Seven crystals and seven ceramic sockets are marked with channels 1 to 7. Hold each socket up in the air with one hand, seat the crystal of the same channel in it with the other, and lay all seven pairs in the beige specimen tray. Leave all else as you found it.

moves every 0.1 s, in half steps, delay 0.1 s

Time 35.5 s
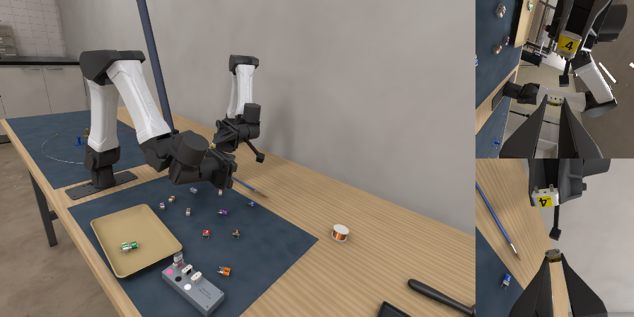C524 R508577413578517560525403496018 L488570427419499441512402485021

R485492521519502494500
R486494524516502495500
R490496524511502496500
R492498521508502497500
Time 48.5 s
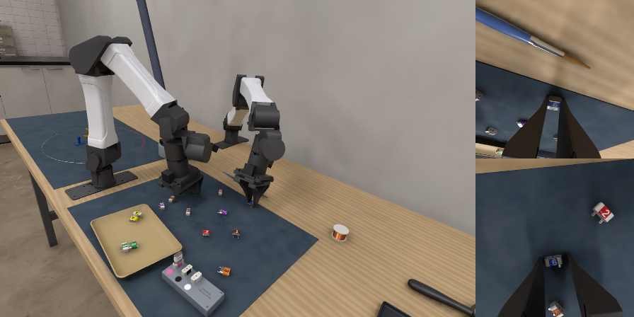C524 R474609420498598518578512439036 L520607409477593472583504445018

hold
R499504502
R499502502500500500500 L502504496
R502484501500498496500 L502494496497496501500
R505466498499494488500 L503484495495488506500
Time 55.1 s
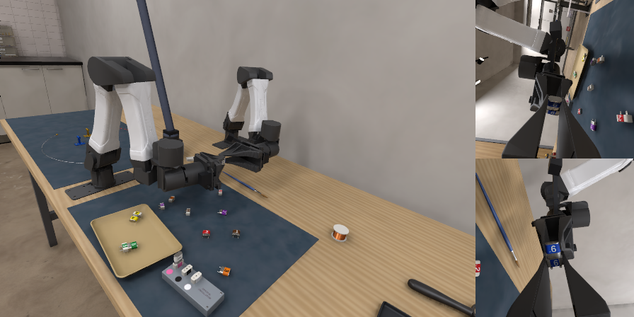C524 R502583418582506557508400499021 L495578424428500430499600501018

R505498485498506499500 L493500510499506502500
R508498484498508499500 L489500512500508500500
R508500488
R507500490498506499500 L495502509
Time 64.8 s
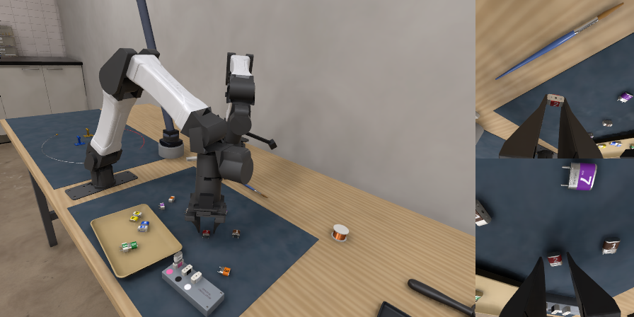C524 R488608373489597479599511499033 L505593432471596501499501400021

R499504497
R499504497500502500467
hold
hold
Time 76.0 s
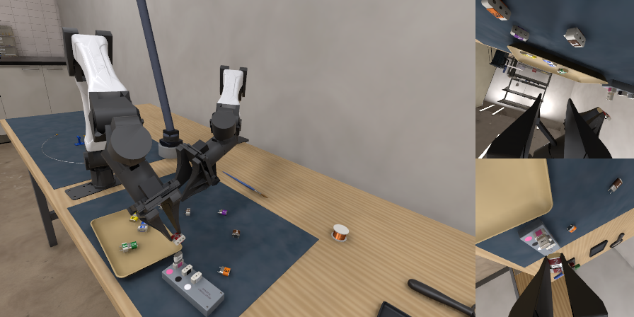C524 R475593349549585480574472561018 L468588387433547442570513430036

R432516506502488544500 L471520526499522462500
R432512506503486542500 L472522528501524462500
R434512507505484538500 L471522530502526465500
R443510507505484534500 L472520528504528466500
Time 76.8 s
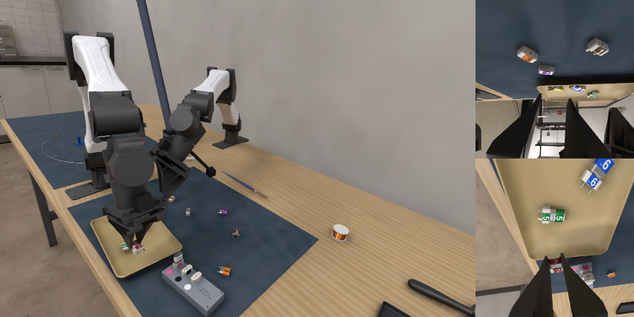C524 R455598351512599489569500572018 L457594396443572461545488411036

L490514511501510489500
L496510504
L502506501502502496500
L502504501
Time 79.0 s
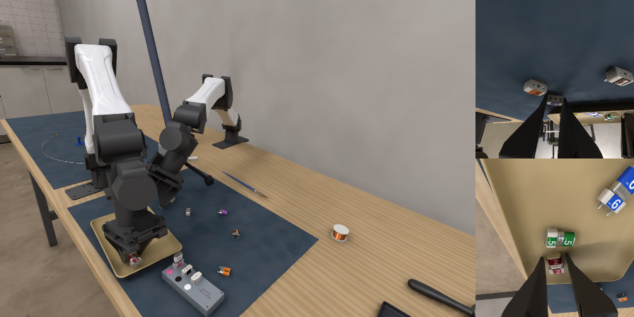C524 R453607352509599490568502573030 L456604399446578470536490407021

R537454530500490500500 L533454519503490508500
R557452547500484500500 L551452532504484513500
R573460564500478500500 L563460543508478520500
R579472574500476500503 L569472550509474522500
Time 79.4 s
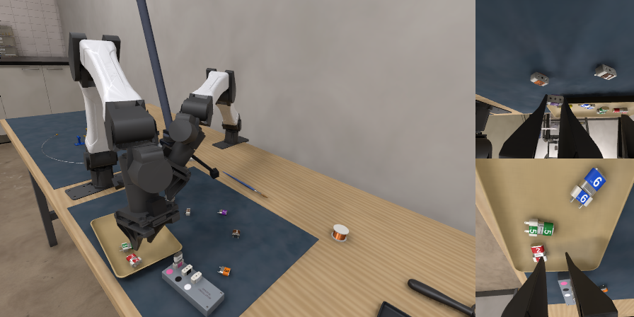C524 R460601357510599490563501578030 L462598402444577468542493409021

R583482576500476500500 L575482556508474524500
R584486574500476500500 L577490557508474524500
R583492576500476500500 L579496556508474524500
R581498579502476501500 L580500554508474524500
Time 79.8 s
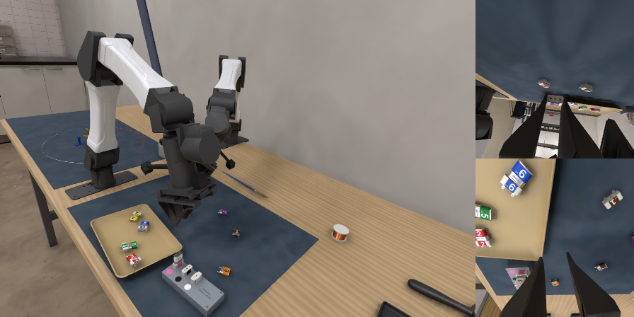C524 R477596372512599493547500588033 L477595413439570462558507419021

R583504584502474501500 L578504553507474526500
R583508584500476500500 L575506551508474524500
R572512575500478500500 L567506545507478521500
R558516558500484500500 L555504537504482518500
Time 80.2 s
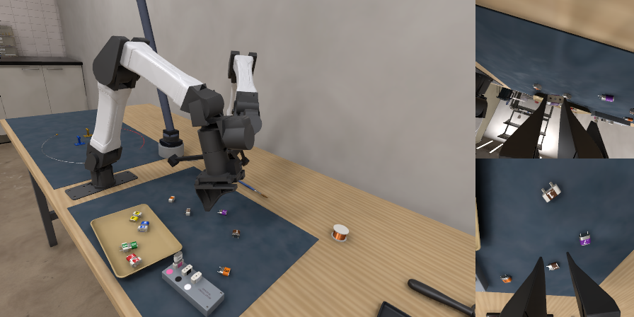C524 R493597387514599496532500595033 L493596423437563455569520431021

R537520537499490502500 L538502526503486513500
R520518522 L523500516502492510500
R509512509500498500500 L510498507
hold
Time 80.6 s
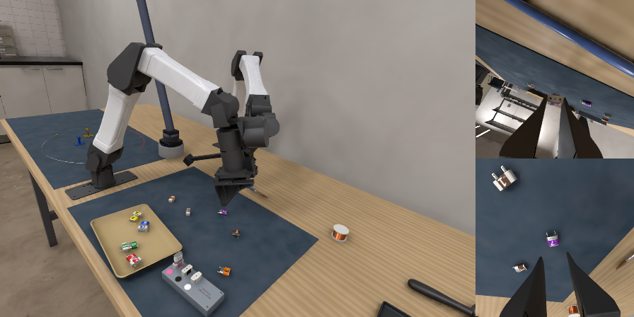C524 R499600394513599497525500597033 L499597428436560452573527437021

R504504500 L500498500
hold
R503504499 L497498501499500502500
R503516495498500499500
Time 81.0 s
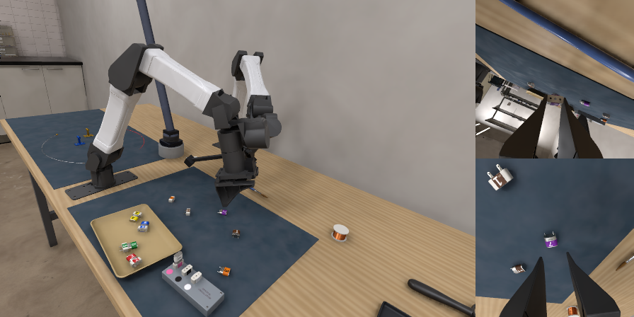C524 R499600394513599497525500597033 L500597428436559452573527437021

R501532489
R500542491497500501500
R500542491
R499534493
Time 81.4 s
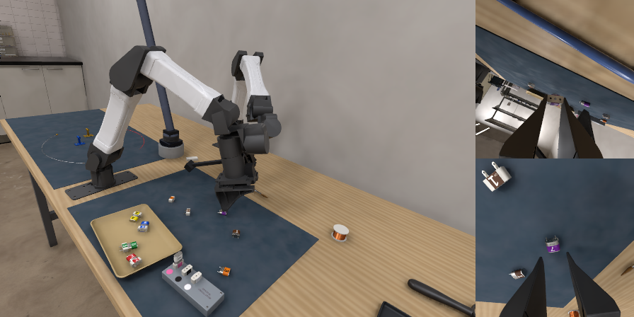C524 R499606393513599496525500597033 L500598428436559452573528437021

R500524496
hold
R500508496500500500467
hold
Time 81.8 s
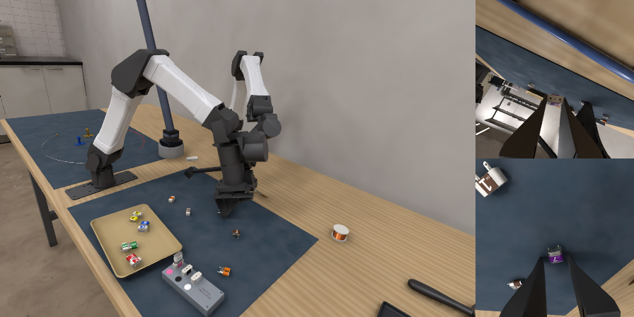C524 R499609393513599496525500597032 L500598428436559452573528437021

hold
hold
R500506496498498499500 L499494497
R503490495496494496500 L501490494500496504500
R504474493493490492500 L505484489502492510500
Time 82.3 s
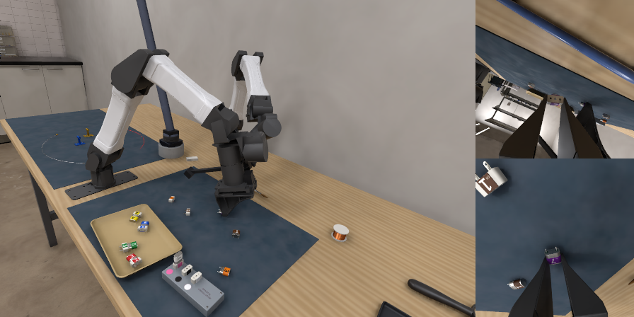C524 R499609392514599497525500597018 L500597428436559451573528437021

R505462494488484485500 L513480482506486514500
R507460495484478478500 L520482474506482519500
R507464495481472475500 L523486471509480522500
R507468495480470474500 L523488469510480525500
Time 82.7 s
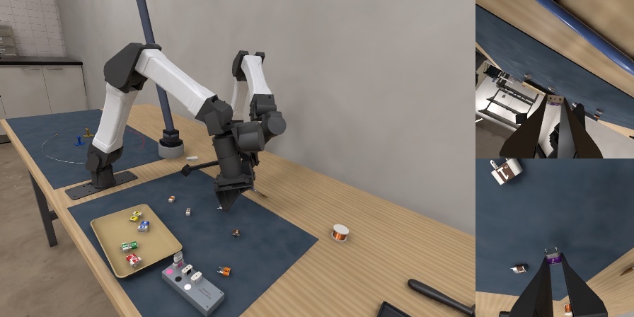C524 R500603392522597492516504599018 L502595425436556448575535444021

R504474496480470474500 L522486466510480525500
R506476496480470474500 L523486467509480527500
R506480496480470474500 L521488468509482527500
R507482495480470472500 L521488468509482527500
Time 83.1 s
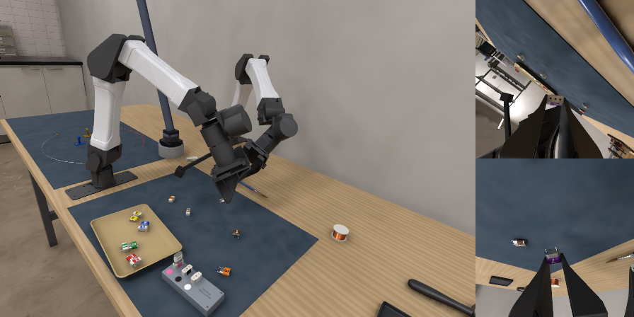C524 R501599391541590487499515599018 L507592419435550443575550457021

R508484497480470472500 L518486469509484527500
R510484498480470472500 L516486468511484528500
R508486497481472475500 L514486467511484528500
R507486499482470473500 L511488465511486528500
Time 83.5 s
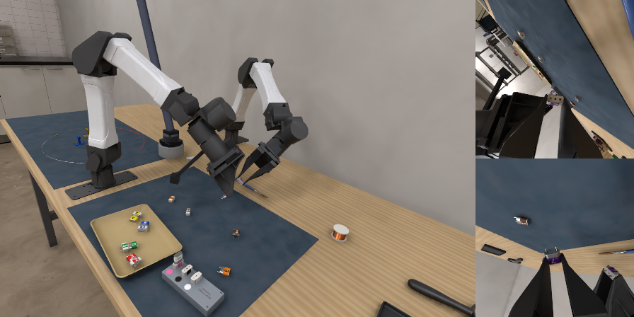C524 R503595390561578485483531594018 L511590413434542438569567471021

R507486499482470473500 L511488465510486530500
R508486497480470472500 L511490465510488530500
R507486499480470472500 L511490465511488530500
R509488500480470472500 L509490464511490530500
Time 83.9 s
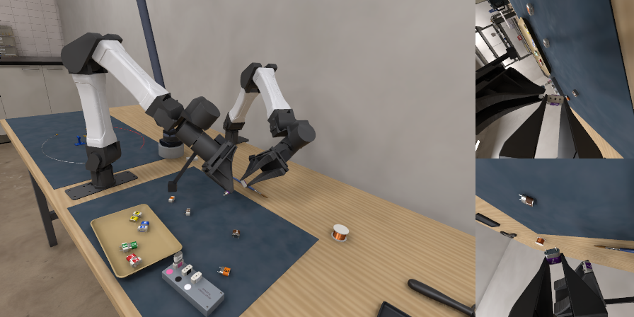C524 R504593390575565490472545585018 L513588406433534434558580482021

R510488498482470473500 L507490463511490530500
R510488498481470475500 L506488462511492530500
R508488497481470475500 L506488462511492530500
R509490500480472472500 L504488462511494530500
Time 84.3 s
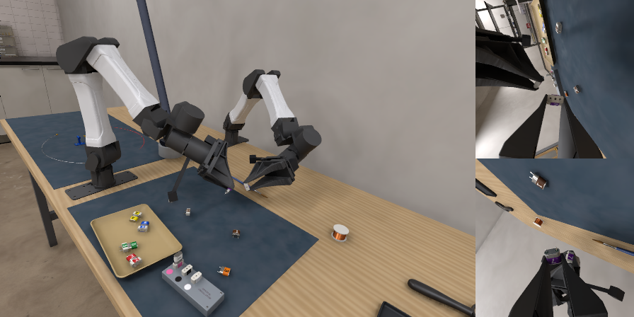C524 R506592390586551499466559573018 L514586399431526432542591493021

R507488499480472472500 L501490462514494530500
R507490499482472473500 L498492463514496530500
R507492499482470473500 L496492464514496530500
R507494499482470473500 L492494467514498530500
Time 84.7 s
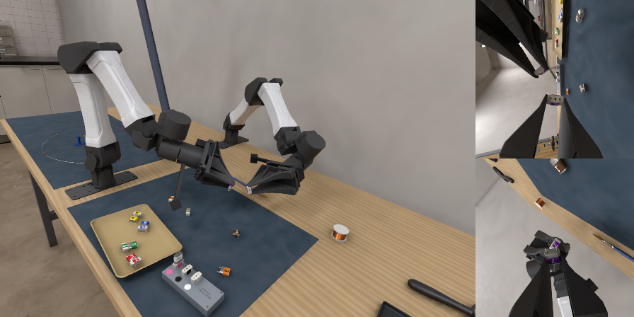C524 R507590390593537510465573559018 L515585392430519431524597502021

R507494499482472473500 L489494468514498530500
R507492499481472475500 L487496469512500529500
R507494499481474475500 L483496471512500529500
R508494497483474476500 L480496474513500527500
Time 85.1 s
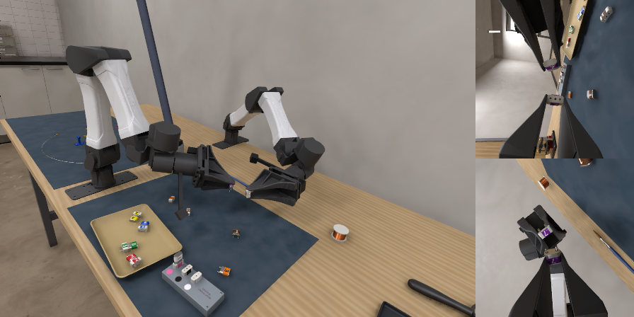C524 R508589389594525522468583546018 L513584387429513431508599511021

R508496497485476477500 L478498482511502523500
R511496496484478478500 L479500489509502518500
R512498495487482482500 L481502497506502510500
R512498495488484483500 L484502501
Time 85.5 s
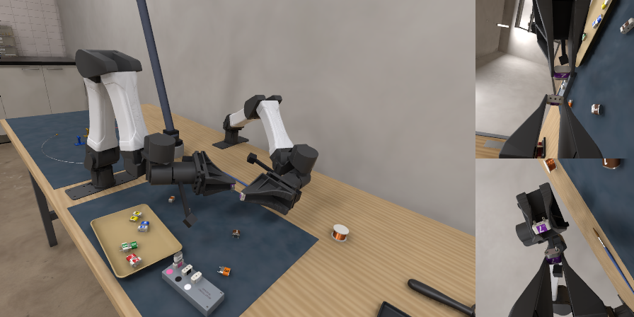C524 R510589389593514535474591532018 L509583383427507432492598519021

R509498496 L490504502501500503500
R509498496495494493500
hold
hold
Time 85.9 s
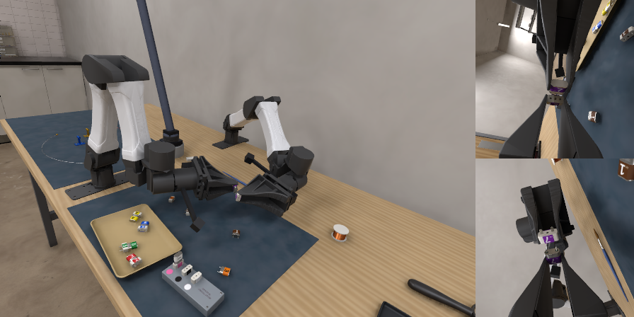C524 R511590388591510540477593528018 L508584383427506432490598520021

R503496499497498496500
hold
hold
R503496499499498497500
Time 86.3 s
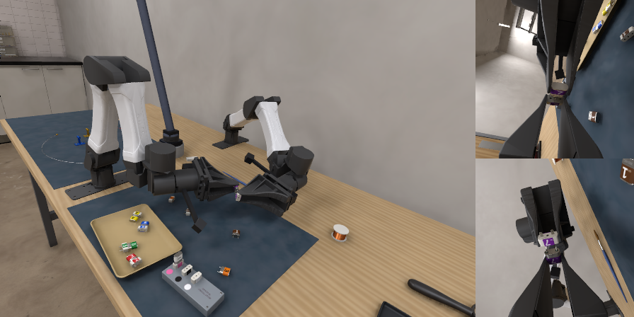C524 R512590388591510540478594527018 L508584383427506432490598520021

R504496497502496496500
R504498497502496496500
hold
hold
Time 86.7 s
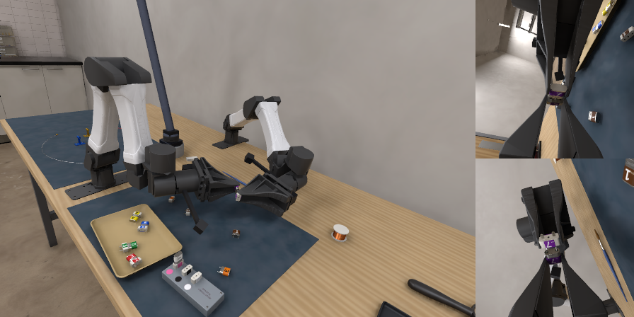C524 R512590387590509542478594528018 L507584383427506432490598520021

hold
R504498497501500498500
R505498494 L500498500500500500500
R504500488501502498500 L499498502500502500500
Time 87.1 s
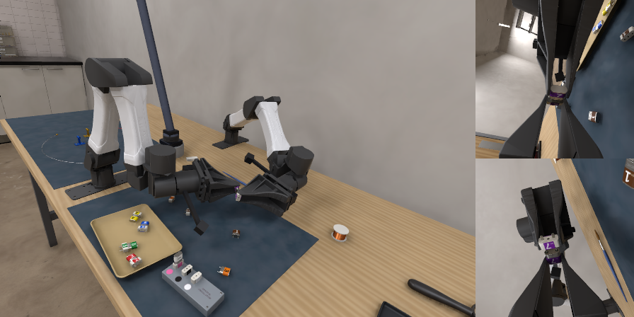C524 R513590387591508542479593528018 L508584383427506432490598520021

R503502486501504498500 L496498504500504500500
R502502487 L495496506
R501502489500504500500
hold
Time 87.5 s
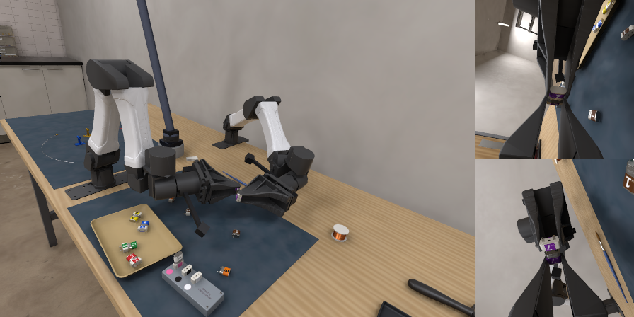C524 R513590386591507542479594529018 L508584383427507432490598520021

hold
R501510480502510505500 L491488513497510501500
R499520470503516508500 L486482520495516502500
R499526453504524511500 L480478530493522501500
R498526436504532511500 L475478541494528504500
R501510427496536504500 L471488548498532504500
R504498417491540500500 L470494554502536505500
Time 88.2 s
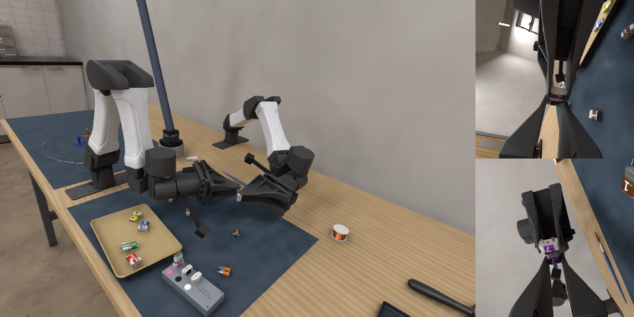C524 R513591385591508541479594529018 L508583383427506432490598519021

R500512408492546507500 L467486562497542505500
R496528402497552514500 L463474569495546506500
R496520397496554507500 L463478573495550506500
R497506400496554500500 L464486571499548506500
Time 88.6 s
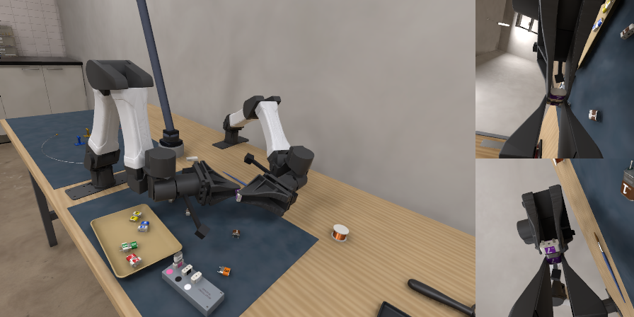C524 R513591383591508540479594528018 L507583383426505433490598519021

R498504411496548498500 L468490562500544504500
R498504429496538503500 L474492552500536504500
R500504446496530504500 L479492541498528504500
R501506462497522505500 L485492530498522504500
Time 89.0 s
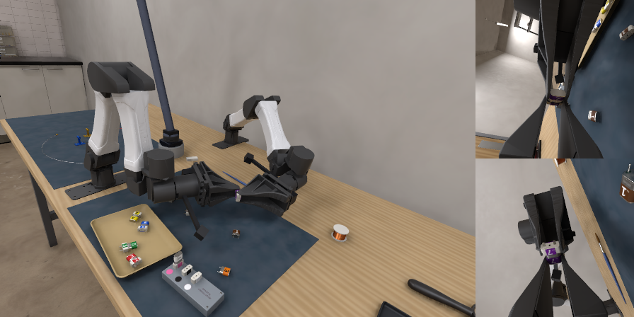C524 R513591383592506540481594529018 L507583383426507433491598520021

R501504476498514504500 L490496520498514504500
R500504491501506503500 L495496511499508502500
R500502504502498501500 L499498502501500503500
R501498516502492501500 L504502496502496501500
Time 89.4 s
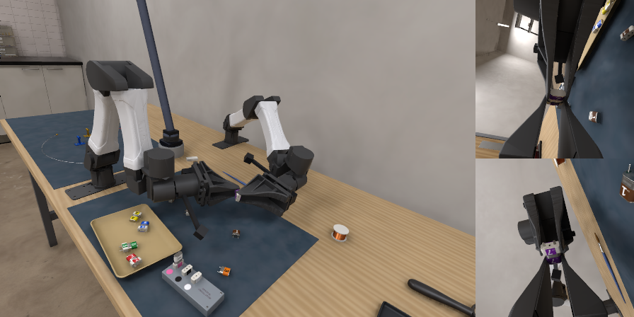C524 R512591384591507541480594528018 L507583383427507432491598520021

R501498516502492501500 L505502494500494500500
hold
R500498509501494498500
hold
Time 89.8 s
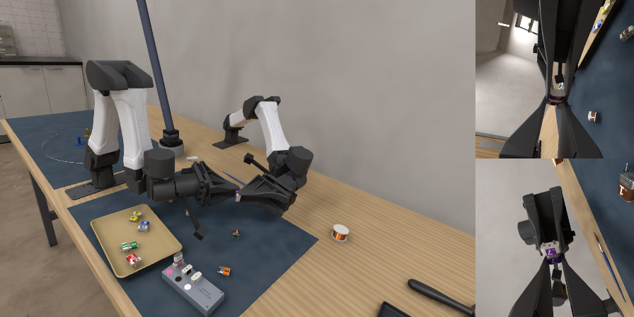C524 R513591385590507543479593529018 L508584383428507431491598520021

R500496509
hold
R501496503500498500500 L499496497500498500500
R502498496498502499500 L497496501499502502515
R500498496 L499496502
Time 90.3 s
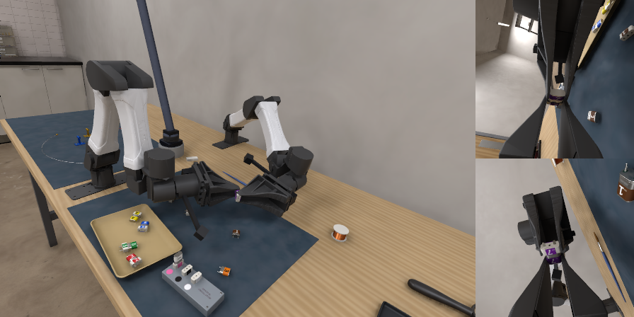C524 R513591385590507543479593529018 L508584383427507432491598520025

hold
hold
R500498500500500500500
R491494495
R481490493501502503500
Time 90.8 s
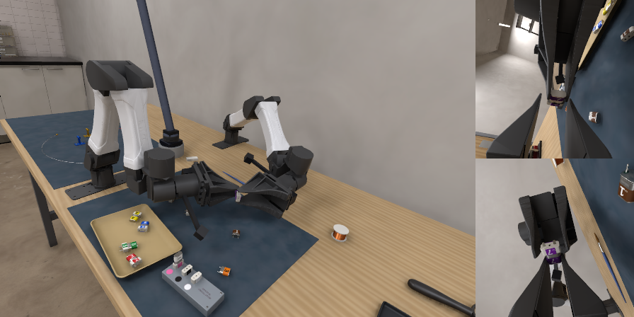C524 R512590384591507542479593529018 L507584383427506432490598519036

R474486489503504508500
R474484489504506509500
R475484492504506511500
R475486492504506511500 L498498499500500500470
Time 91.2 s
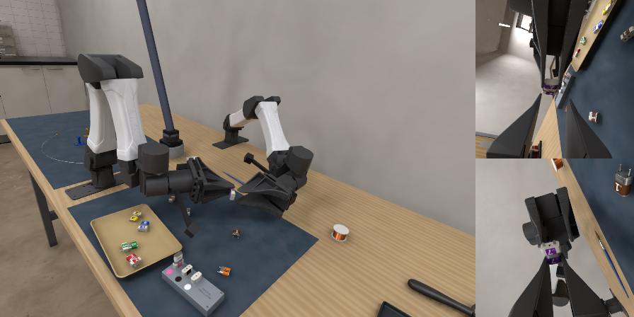C524 R508588382592511539476592532018 L507584383427506432490598519036

R476488495504506511500
R476490495505506512500
R478490495505506512500
R479490494504506511500
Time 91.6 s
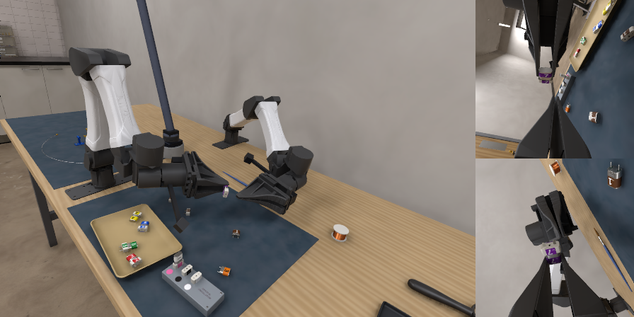C524 R503585381592516536471589535018 L507584383427506432490598519002

R481490493504508511500
R481488493505508512500 L501498503
R479486492504508513500 L503498513501502494500
R476486490504508513500 L500498522499504488500
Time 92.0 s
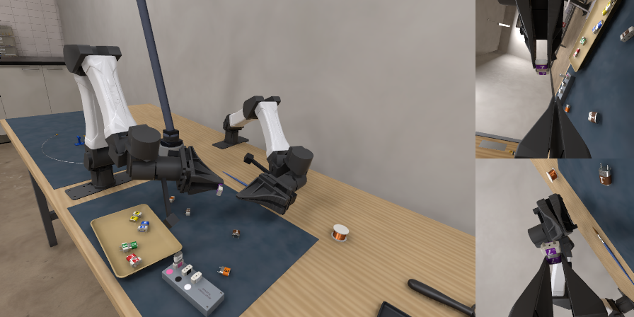C524 R500583380592522532466586539018 L508584384427507432491598520002

R473486491505510516500 L491498527497508479500
R471484492507510517500 L480502526497510471500
R468484493508512520500 L471504526496510464500
R462484492509514522500 L465504525495510462500
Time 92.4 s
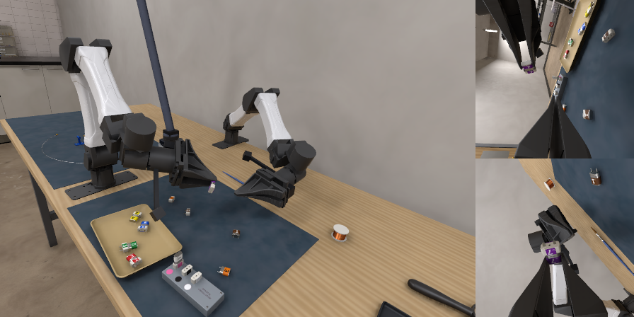C524 R495580379591530527460580545018 L505584388426519436509598518002

R454482490511518528500 L461504520494512459500
R447480489512520533500 L461506519496512460500
R445484490513522536500 L461504516496512460500
R445488490513522536500 L459504515494512459500
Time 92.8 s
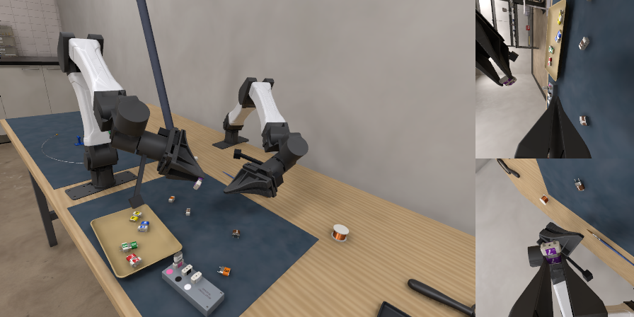C524 R486577377587546519452567557018 L497586392428536441535593513002

R445494490514520534500 L457506514494512459500
R446496491514520534500 L456508511494510459500
R446500491514522534500 L455508513494510459500
R449504490513522536500 L456508511494510459500
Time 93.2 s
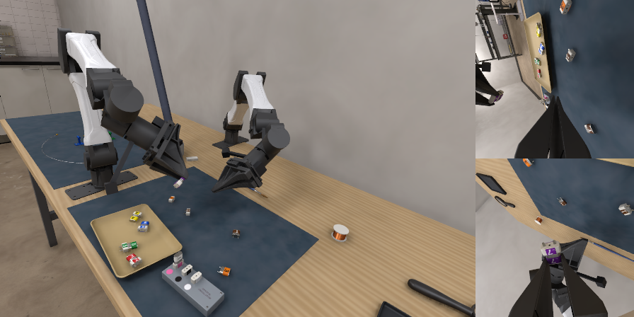C524 R476576375577562513448550569018 L489588395435552444559581506002

R447510489513522536500 L458510512496512460500
R448516487514522534500 L458512512497512458500
R445522488514522534500 L456510511497512458500
R446526491514522534500 L456508511494512459500
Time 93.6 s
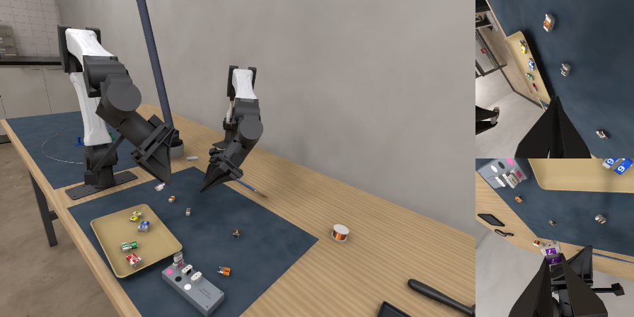C524 R466578373563577509449532580018 L480590397447566448578562499002

R445528493514522534500 L454508511494512459500
R448532492513522536500 L453508510494512459500
R446536491513522536500 L453510508495512457500
R448540492512522533500 L453510508496512460500
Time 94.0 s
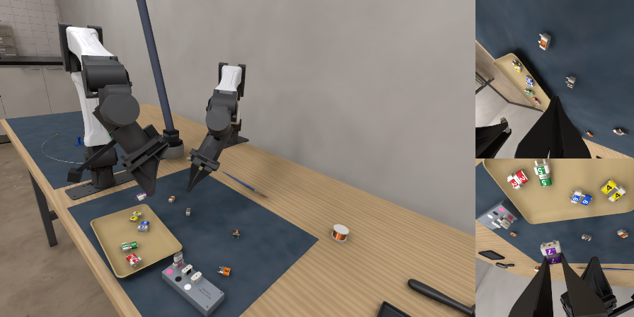C524 R458583372548587509455515588018 L473592398459575448590543491002

R454548490512522533500 L454514511496512460500
R458556490512522533500 L455520513497510461500
R462556492511520530500 L461522511498510463500
R467548494510516525500 L466522510497508470500
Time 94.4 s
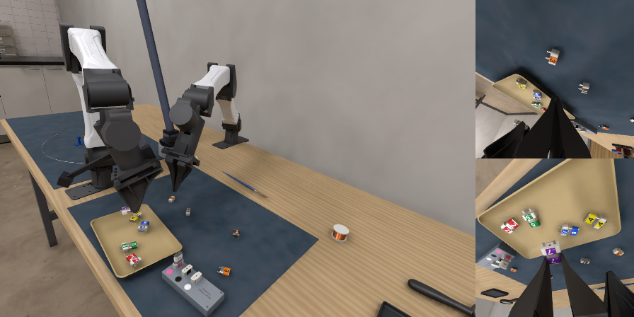C524 R449592371530595512466499594018 L464594400476582448597518484002

R476538495507510517500 L476520508497506479500
R486530493502506510500 L488518505500504487500
R494518495500504504500 L496512503
R497510496
